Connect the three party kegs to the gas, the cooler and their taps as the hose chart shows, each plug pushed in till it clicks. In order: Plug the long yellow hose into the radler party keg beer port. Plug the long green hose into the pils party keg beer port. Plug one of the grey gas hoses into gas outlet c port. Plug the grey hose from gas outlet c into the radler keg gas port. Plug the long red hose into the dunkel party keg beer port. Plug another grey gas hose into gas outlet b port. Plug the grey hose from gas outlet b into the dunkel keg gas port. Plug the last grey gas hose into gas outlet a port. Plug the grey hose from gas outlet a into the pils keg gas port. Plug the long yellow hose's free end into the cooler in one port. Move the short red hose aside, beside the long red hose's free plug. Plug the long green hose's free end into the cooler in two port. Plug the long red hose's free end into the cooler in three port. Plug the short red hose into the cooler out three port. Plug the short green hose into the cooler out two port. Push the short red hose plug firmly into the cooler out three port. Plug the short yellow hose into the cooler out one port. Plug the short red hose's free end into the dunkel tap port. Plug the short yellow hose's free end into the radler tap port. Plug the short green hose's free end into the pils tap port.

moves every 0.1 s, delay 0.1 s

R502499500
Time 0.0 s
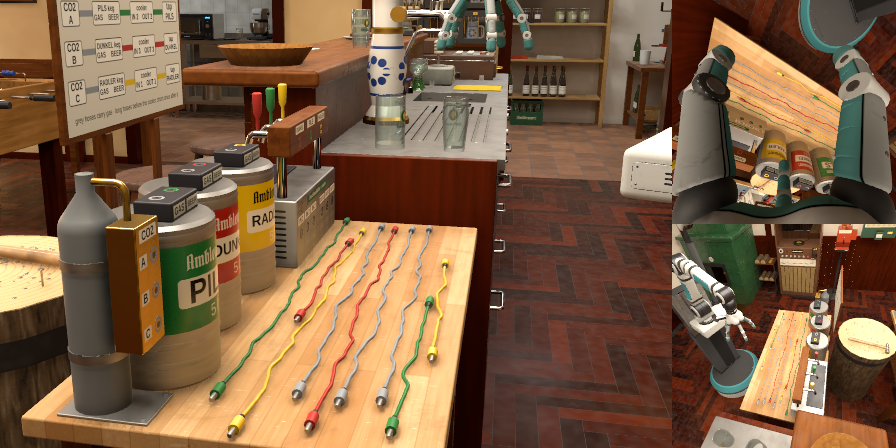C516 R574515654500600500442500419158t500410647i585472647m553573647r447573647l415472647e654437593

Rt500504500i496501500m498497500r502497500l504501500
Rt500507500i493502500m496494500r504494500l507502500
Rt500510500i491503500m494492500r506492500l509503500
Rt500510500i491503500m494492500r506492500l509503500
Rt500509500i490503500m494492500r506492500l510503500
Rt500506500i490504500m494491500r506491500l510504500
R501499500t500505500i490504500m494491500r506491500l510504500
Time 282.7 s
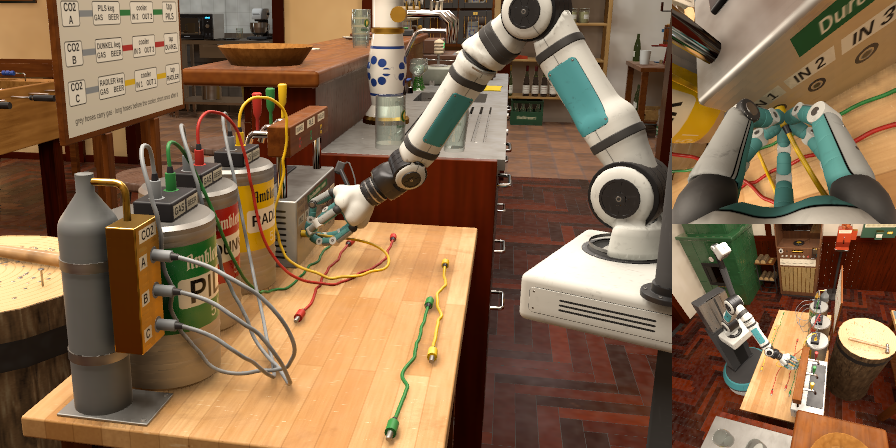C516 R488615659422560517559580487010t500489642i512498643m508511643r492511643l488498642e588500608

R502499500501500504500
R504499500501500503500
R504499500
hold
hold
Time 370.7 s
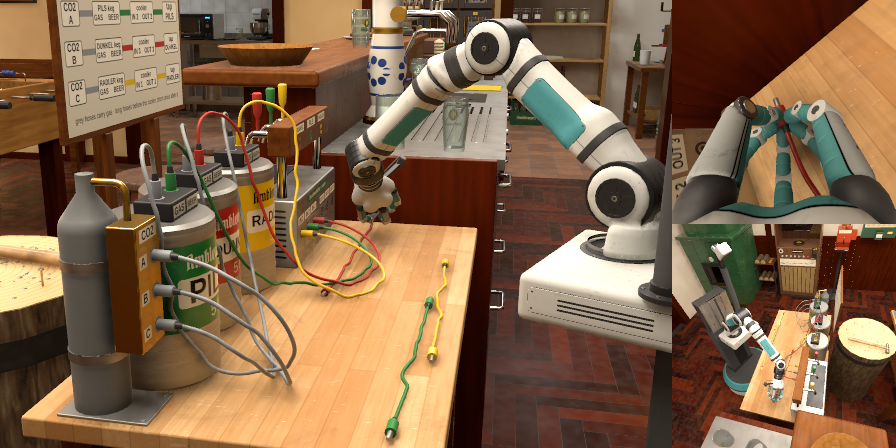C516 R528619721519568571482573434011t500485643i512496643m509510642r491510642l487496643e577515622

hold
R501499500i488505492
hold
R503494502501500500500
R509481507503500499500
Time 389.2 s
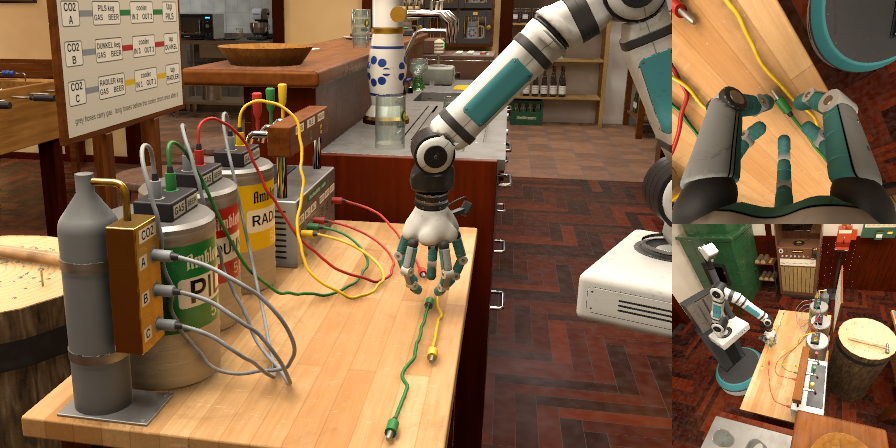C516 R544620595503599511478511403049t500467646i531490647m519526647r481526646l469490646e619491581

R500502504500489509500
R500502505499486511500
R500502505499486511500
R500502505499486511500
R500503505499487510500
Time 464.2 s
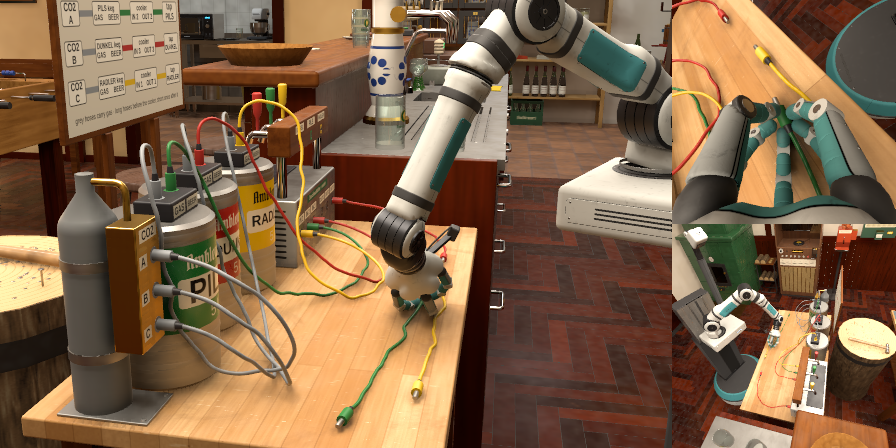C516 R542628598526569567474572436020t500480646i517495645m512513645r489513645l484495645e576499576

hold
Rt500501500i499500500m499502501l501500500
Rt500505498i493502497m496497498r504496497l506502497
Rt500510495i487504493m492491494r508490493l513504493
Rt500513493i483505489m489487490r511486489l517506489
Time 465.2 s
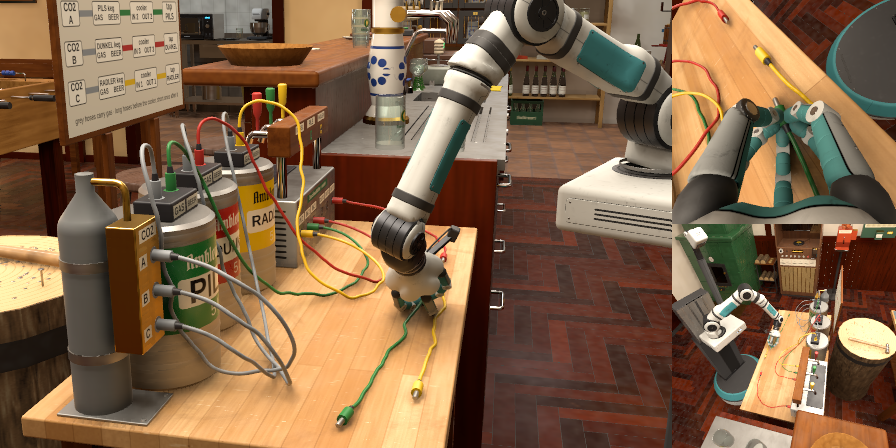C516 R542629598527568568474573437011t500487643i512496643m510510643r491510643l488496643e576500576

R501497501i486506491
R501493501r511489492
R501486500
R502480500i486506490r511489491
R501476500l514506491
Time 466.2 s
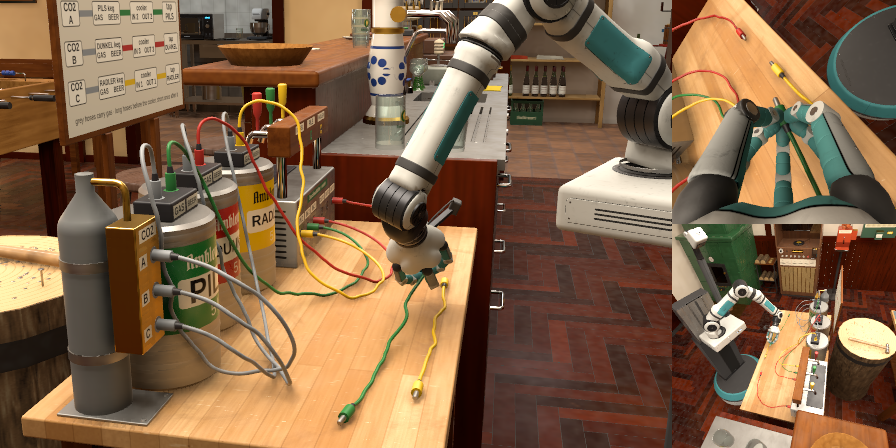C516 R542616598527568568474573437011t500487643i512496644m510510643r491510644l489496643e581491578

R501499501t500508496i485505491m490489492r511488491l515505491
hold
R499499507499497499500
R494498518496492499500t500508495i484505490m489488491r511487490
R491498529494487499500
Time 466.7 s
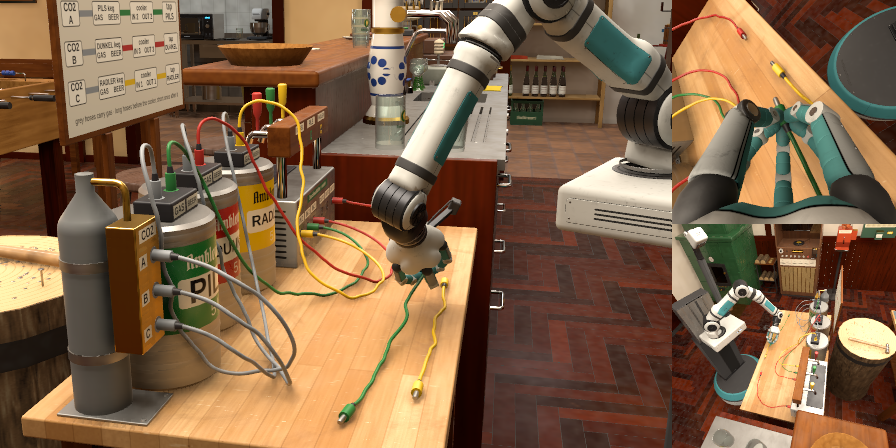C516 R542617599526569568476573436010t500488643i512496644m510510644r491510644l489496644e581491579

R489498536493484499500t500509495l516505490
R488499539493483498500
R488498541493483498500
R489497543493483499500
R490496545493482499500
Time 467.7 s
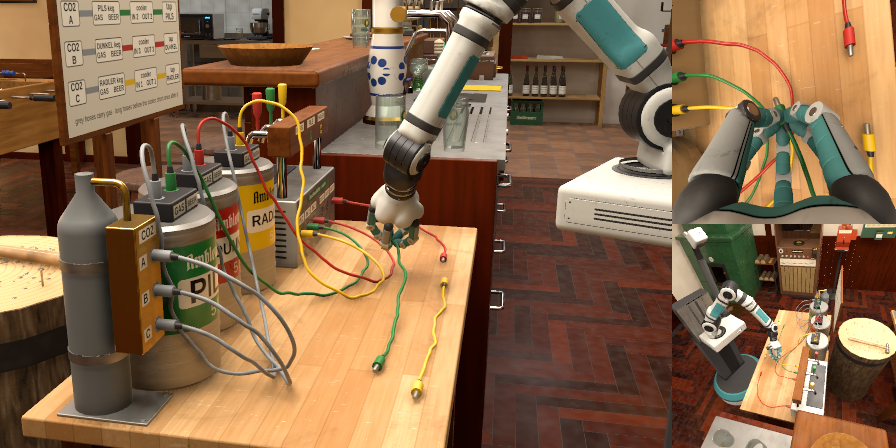C516 R529613644493583555525555420010t500488643i512496644m510510644r491510644l489496644e590476607

R494487553497486501500
R493491552497485501500
R492494552498485502500
R490496553499485503500
R488497553499484503500
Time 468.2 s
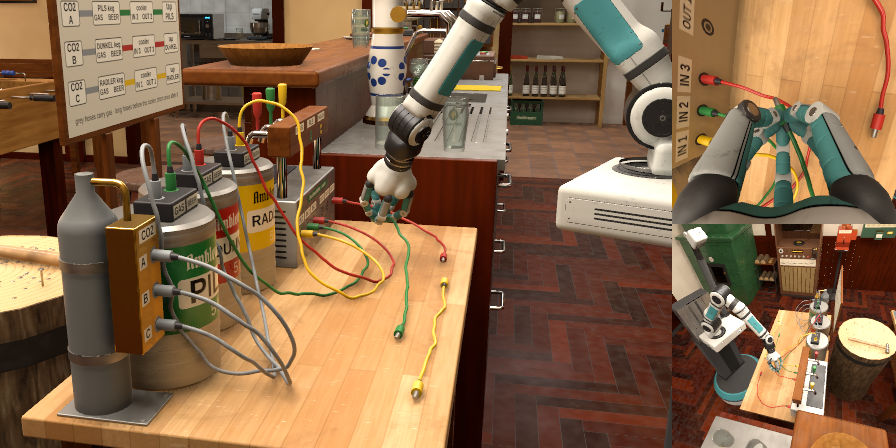C516 R525608672479587545546550426010t500488643i512496644m510510644r491510644l489496644e597473623

R488498551500483504500
R488499548502483506500
R488499543503483507500
R489499538503483508500
R492499533503483508500
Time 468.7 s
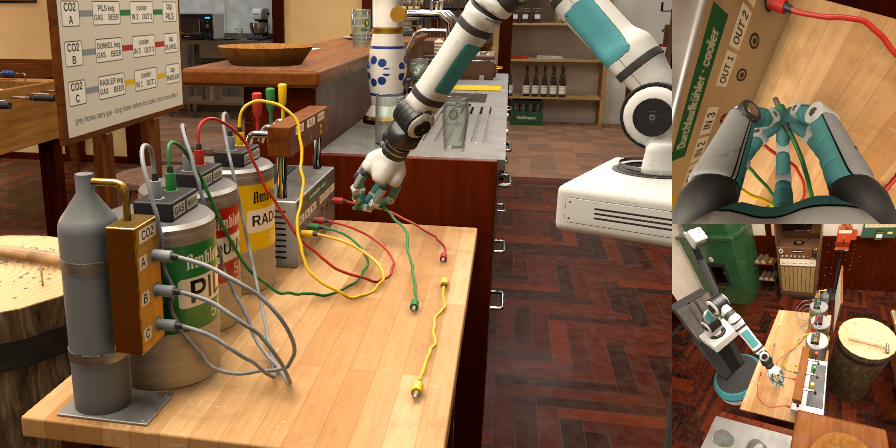C516 R517608698459583536562555444010t500488643i512496644m510510644r491510644l489496644e598478639

R496500529504483509500
R500502525505484509500
R504506520505484509500
R505509516505485509500
R505512512505487509500
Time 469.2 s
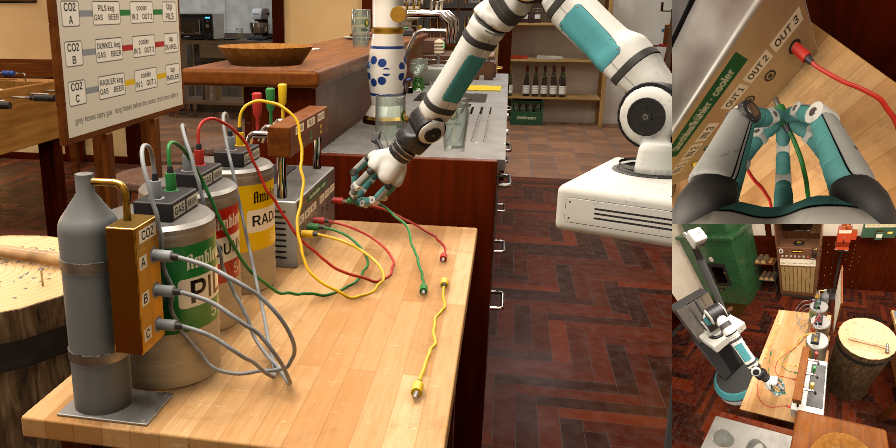C516 R515610713437573526567568469010t500488643i512496644m510510644r491510644l489496644e600484651

R505512509504489508500
R503511507503491507500
R498507505502494504500
R491503504501497502500
R487500502
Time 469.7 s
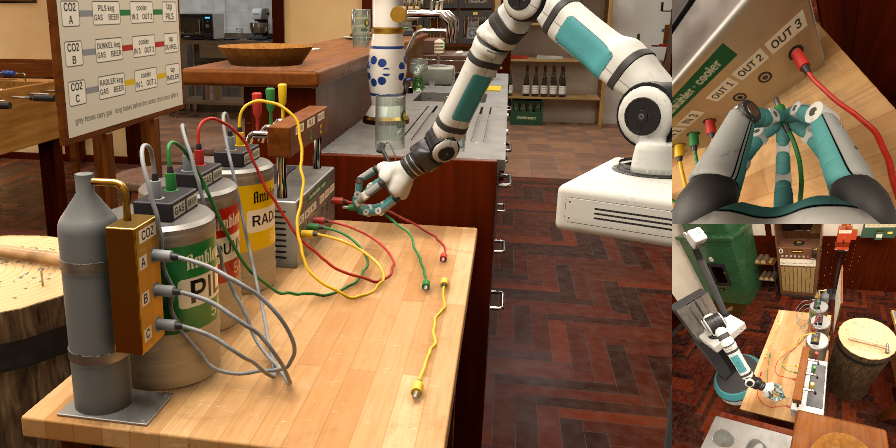C516 R516616718424563517562577487010t500488643i512496644m510510644r491510644l489496644e601493661

R489499501
R493499501
R497499501
hold
hold
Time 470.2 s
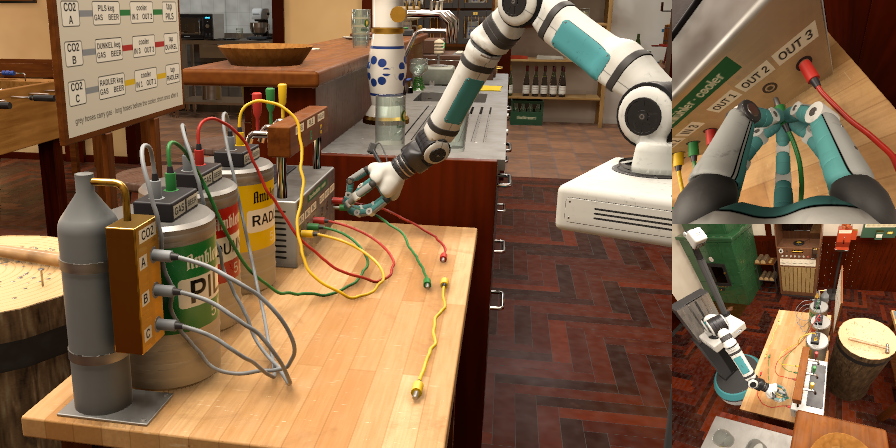C516 R510616719424563517561578487010t500488643i512496644m510510644r491510644l489496644e599495661

hold
hold
hold
R496497501501500501500
R492496502502499503500
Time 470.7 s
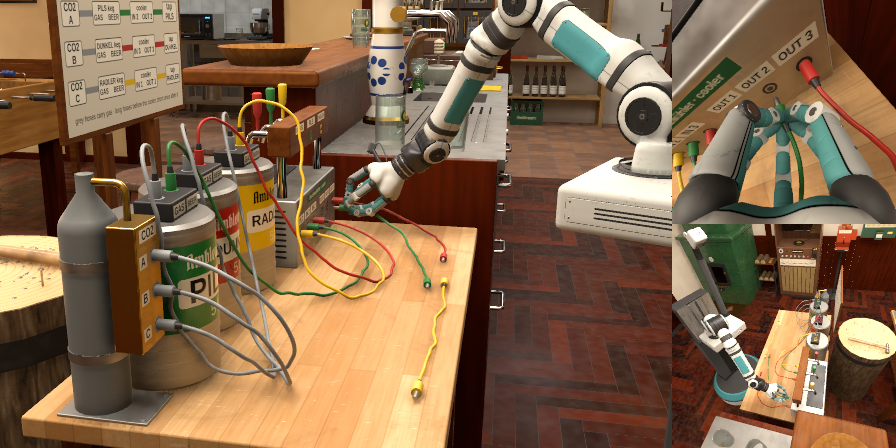C516 R510616719424563517561578487010t500488643i512496644m510510644r491510644l489496644e599495661

R492497501
R495499500
R497499500
R498499500
R498499500
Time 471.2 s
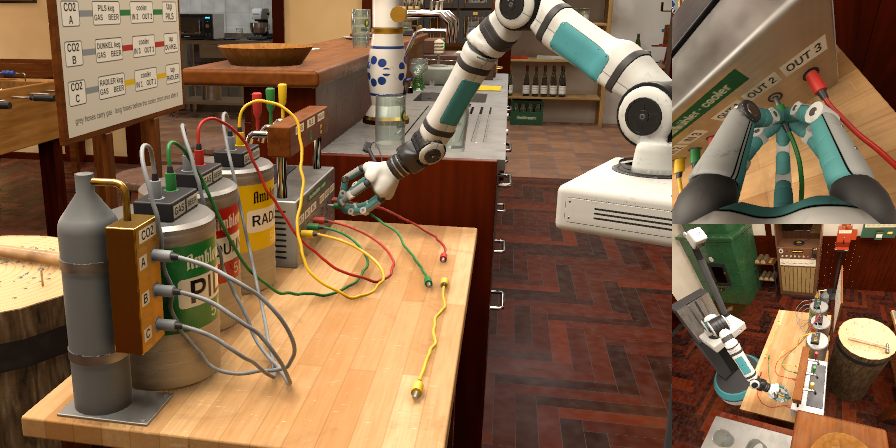C516 R507615719422560517559580489010t500488643i512496644m510510644r491510644l489496644e597497662

R498499500
R499499500
hold
hold
hold
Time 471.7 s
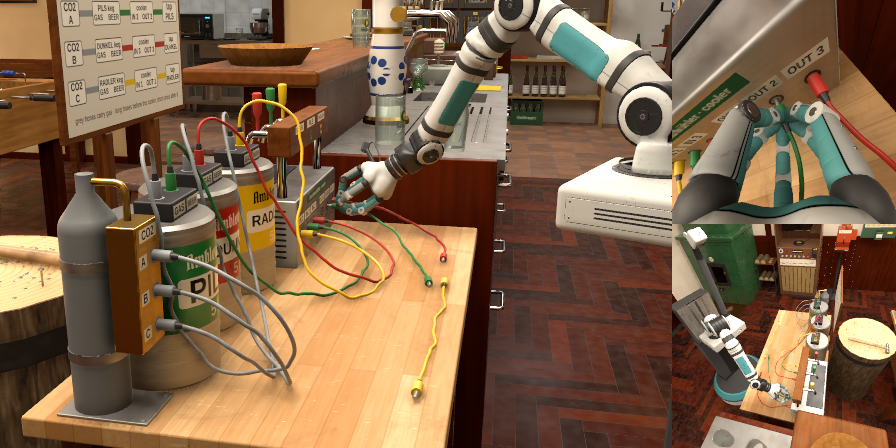C516 R506615720422560517560580489010t500488643i512496644m510510644r491510644l489496644e597497661

R496499501t500511494i480507487m487485488r514484487l519507487
R492499502500500501500t500515490i475509481m483481482r517479481l524508481
R489499502500500502500t500516489i474509480m483480481l525508480
R488500502501500503500r518478480l526508480
R488499502t500515490
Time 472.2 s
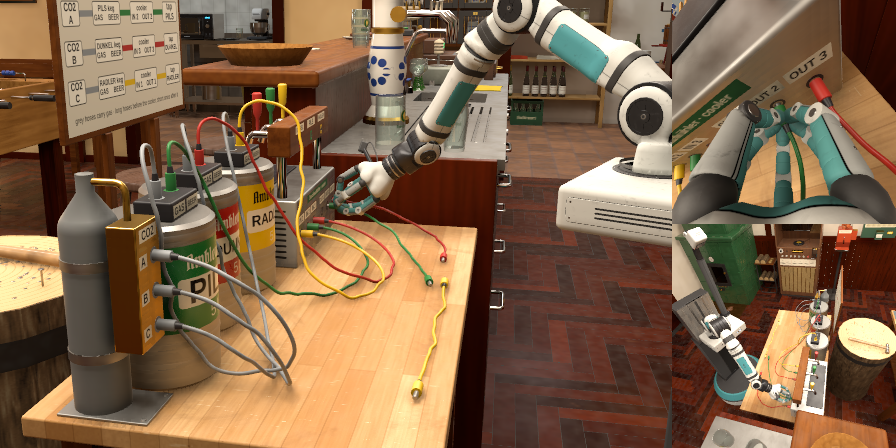C516 R504615720422560517559580489009t500490643i511497644m509510644r491510644l489497644e596499662

R487499503m483479481
R488499502500500499500
R490498502499500497500
R490497502499500496500
R490497502500500496500
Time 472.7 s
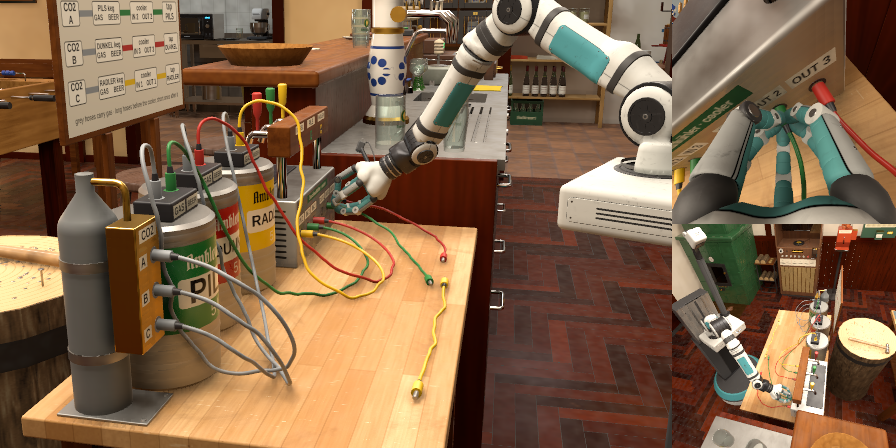C516 R502615720423561517560579488009t500491642i511497644m509510644r491511644l489497644e595499661

R494498501500500499500
R498499500501500503500
R502500500501500504500
R504500499501500503500
R504499499
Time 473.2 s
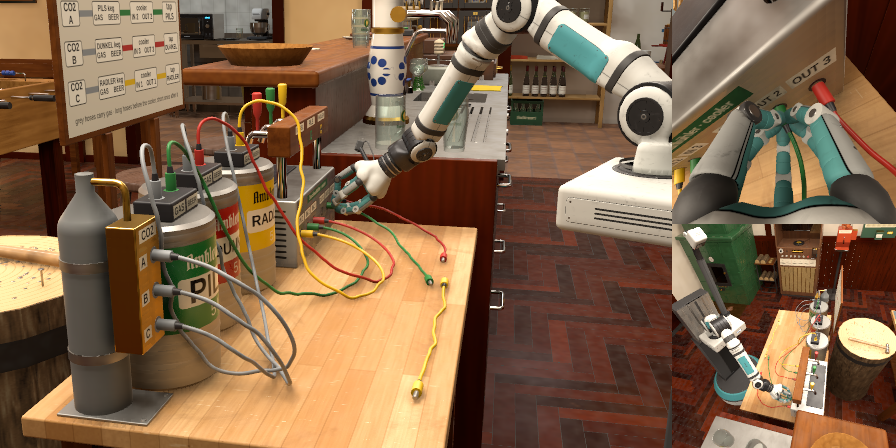C516 R502615720423562517560579488009t500491642i511497644m510510644r491511645l489497644e595498661

hold
hold
R501499499t500511492i478508482m484482483r516481482l523507482
R500499500t500500498i491503493m492494493r508492492l509503493
Rt500488503i508497500m502507501r497507500l492497500
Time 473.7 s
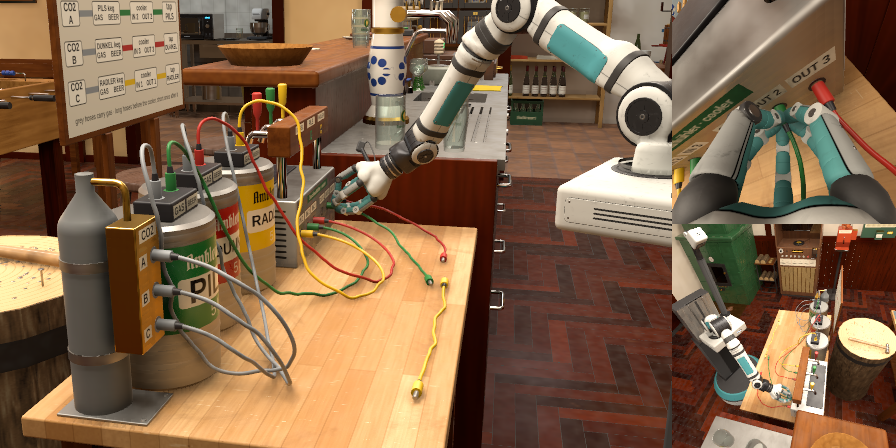C516 R503615720422560518559580489008t500490642i511496644m510509644r491510645l489497644e596498661

R501498500t500483504i515496502m506512503r493512502l485495502
R502498499t500483505i516496503m507514503r493513503l484495503
Rt500492502i511497502m505509502l489497502
Ri504499501m502503501r498503501l496499501
hold
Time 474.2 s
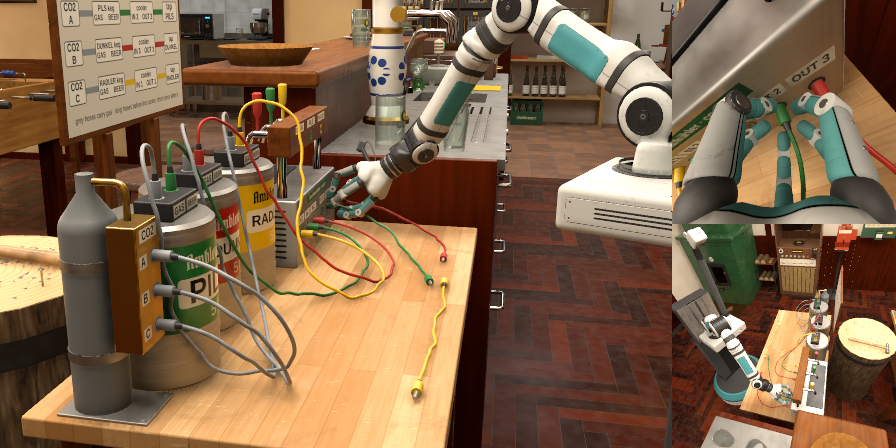C516 R503615720422561518560580489038t500473646i526492646m516522646r484522647l474492646e596498661

Ri499500500l501500500
R501499500i499500500
R502498500t500497501i501499500m501501500r499501500l499500500
R505495499t500493501i505498500m503504500r497504500l495498500
R510492498t500492500
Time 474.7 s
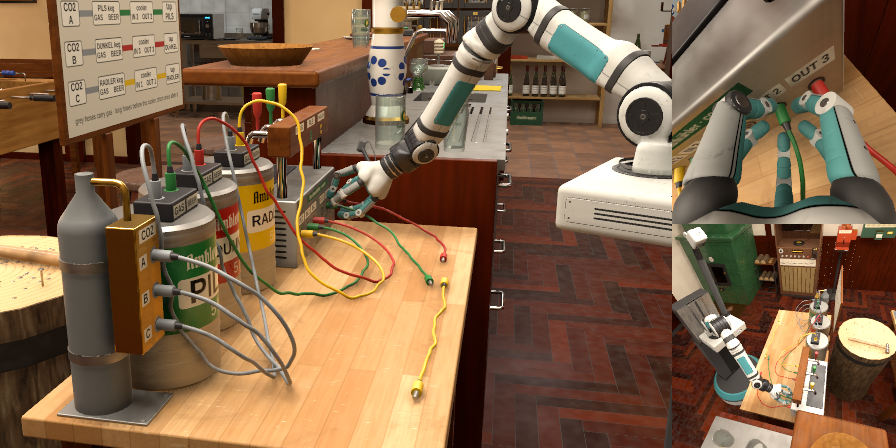C516 R503615720422561518560580489039t500473646i526492646m516522647r484522647l474491646e596498661

R518486496t500496500
R524481495
R528477493t500501500
R531477494t500502500i499501500m498498500r502498500l501501500
R533476499t500506500i496502500m498497500r503496500l504502500
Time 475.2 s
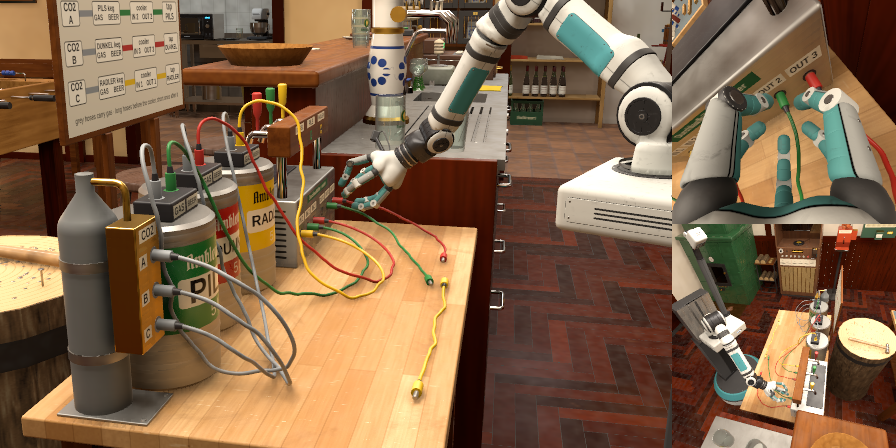C516 R513607718422560518559580489049t500466647i531490646m519526647r481526647l469490647e602489658

R531478508499500500500t500506498i492503498m495493497r505493497l508503498
R519489523498500499500t500501500i499500500m499498500r501499500l501500500
R504502535498500498500t500501500i499500500m499499500r501499500l501500500
R491512530t500508497i491503496m494492496r506492496l509503496
R483515517t500501500i500500501m501501500r500501500l500500501
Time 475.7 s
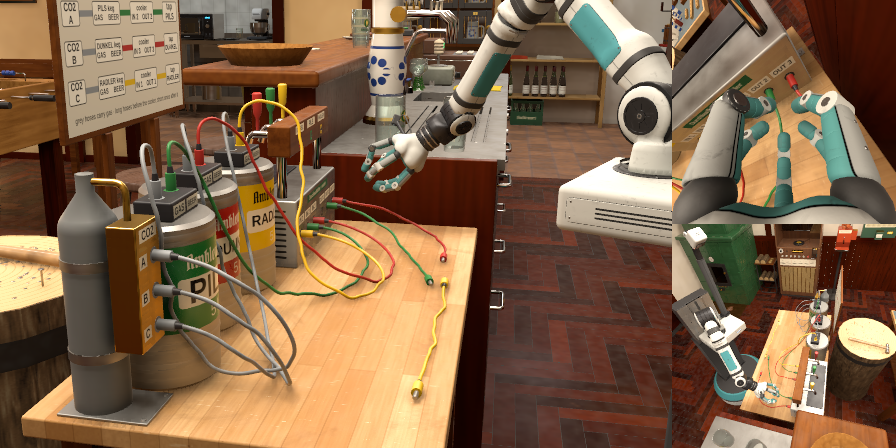C516 R524600726423562517560579487040t500471646i527491646m516522646r484522646l473491646e610485660

R478517508m502502501r498502501
R477518505500501500500
R481515504
R487509503
R493504501
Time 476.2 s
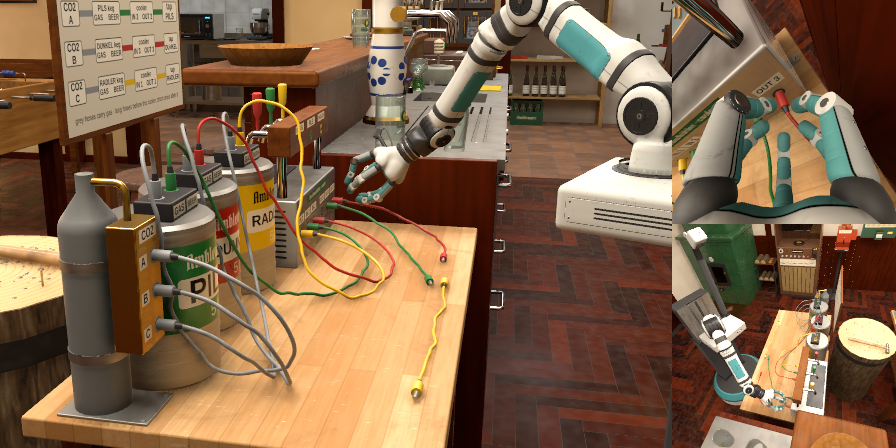C516 R514609732424563517561578486039t500472646i526492647m516522646r484522646l474491647e603496665

R498502500
hold
hold
hold
hold
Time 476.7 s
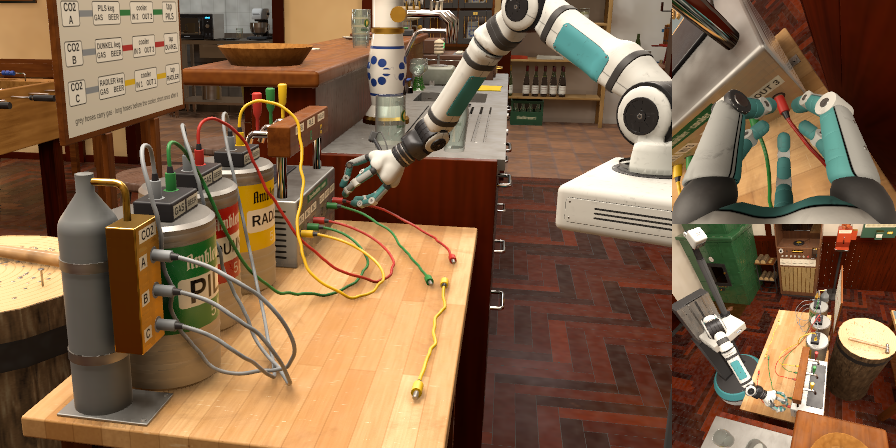C516 R511611733424562517561578486039t500472646i527492647m516522647r484522646l473491647e602498666

R497501500
R494504501
R493506502
R494506501
R493504501
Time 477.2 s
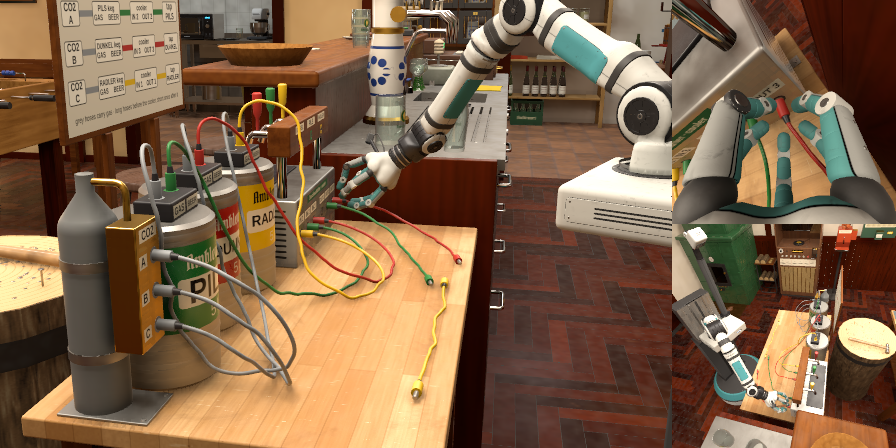C516 R509613733424562517561578486039t500472646i527492647m516522647r483522646l473491647e600500666

R493504501
hold
R499500500
hold
Rt500501500i498501500m499499500r501499500l502501500
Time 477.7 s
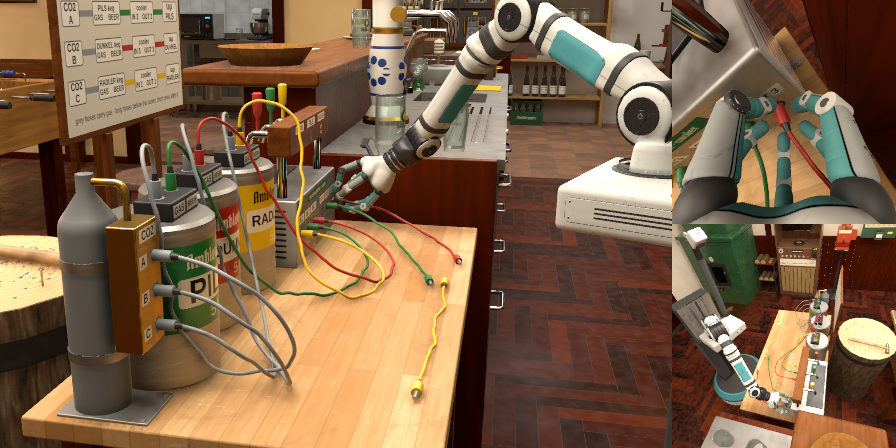C516 R506615734424562517561578486039t500472646i527492647m516522647r483522646l473491647e599503667

Rt500504500i495502500m497496500r503496500l505502500
Ri494502500l506502500
Rt500504500i494502500m497496500r503496500l506502500
Rt500504500i494502499m497496500r503496500l506502499
Rt500504500i494502499m497496500r503496500l506502499
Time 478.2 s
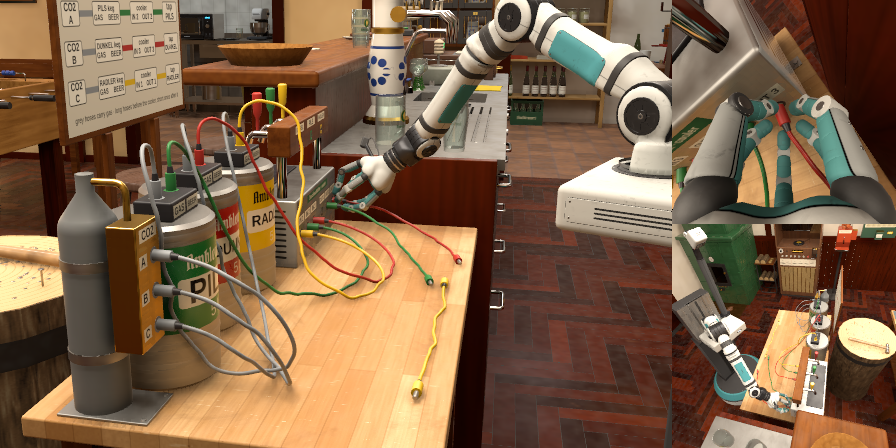C516 R506615734424562517561578486031t500476646i521493647m514519647r486519647l479493647e599503667

Rt500504500i494501500m497496500r503496500l506502500
Rt500504500i495501500m497496500r503496500
Rt500504500i495501500m497496500r503496500l505501500
Rt500504501i495502500m496495500r503496500l506502500
Rt500505501i495502500m496495500r501499500l502500500
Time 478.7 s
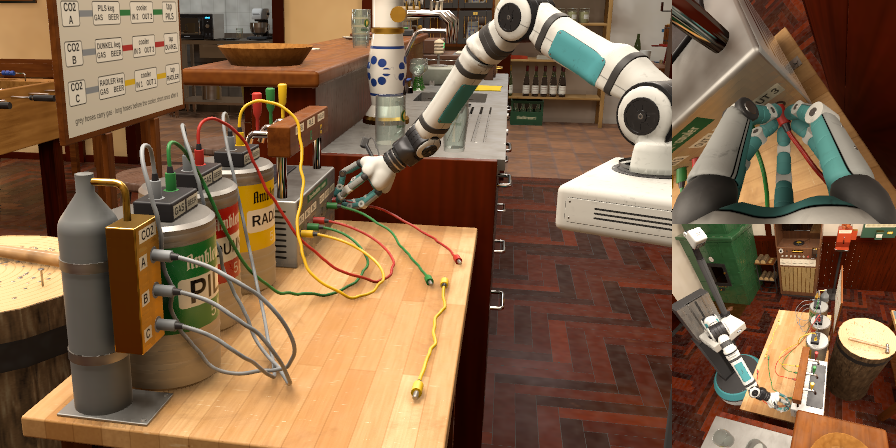C516 R506615734424562517561578486018t500482646i514495647m510513647r490514647l486495647e599503667

Rt500505500i500500499m499499499l501500499
Rt500502499i497501498m497497498r503497498l505502498
Rt500506495i489504493m493490493r508490493l513504493
Rt500512492i481506489m488483488r512483488l520507488
Rt500515491i477508485m485479484r515480485l524508484
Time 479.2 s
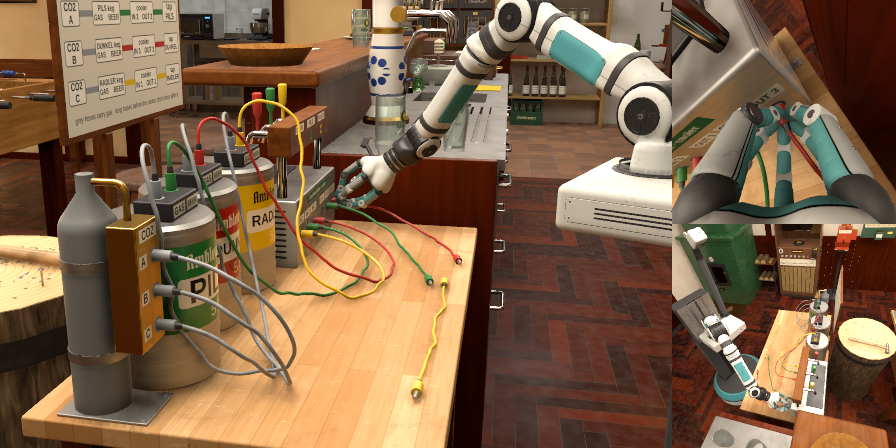C516 R506615734424562517561578486014t500486647i512496647m509512648r491513647l487496648e599503667

hold
hold
hold
hold
R500499500
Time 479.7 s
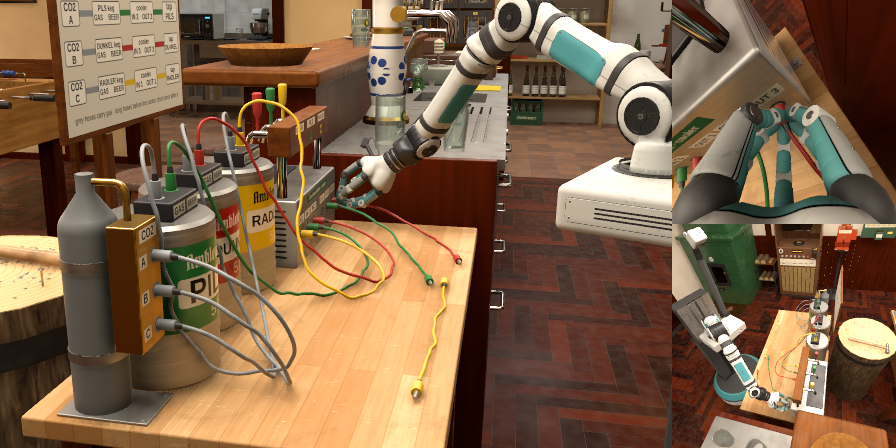C516 R506615734424562517561578486010t500489645i511496647m508511647r491511647l488496647e599503667

hold
hold
hold
hold
hold
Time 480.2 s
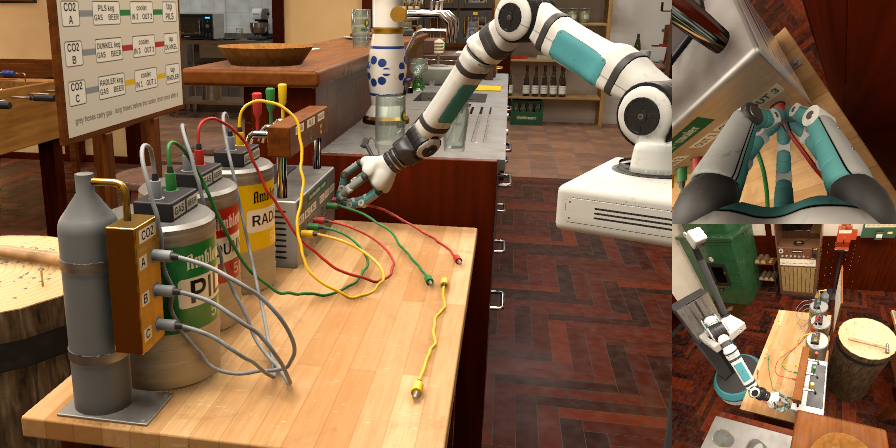C516 R506615734424562517561578486010t500489645i511496647m508511647r491511647l488496647e599503667

R499499500500500501500t500518488i471510478m481474477r518475478l530510477
R498499500t500520486i469510475m480473474r520474475l532510474
R496500501501500502500
R492500501501500503500r520473475l532510474
R490500502
